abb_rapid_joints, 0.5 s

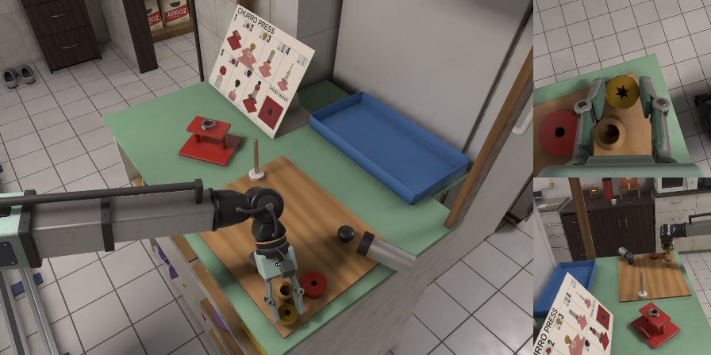R joints 19 80 95 159 -40 -80 -87, 680 -365 55, -16 -61 -77, -97 26 0, 41. Torso joints 664. Base. Camera 415 -660 833, 41 58 -71, 81 -58 0
MoveAbsJ [18.7,80.0,95.3,159.0,-40.1,-79.8,-86.5], vmax, fine, tool0;
g_MoveTo 41.0;
Set_torso [663.7];
Set_base [0.0,0.0,0.0];

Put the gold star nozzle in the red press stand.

MoveAbsJ [18.5,82.3,93.0,156.3,-39.7,-81.6,-87.8], vmax, fine, tool0;
g_MoveTo 27.0;
Set_base [0.0,0.2,0.0];
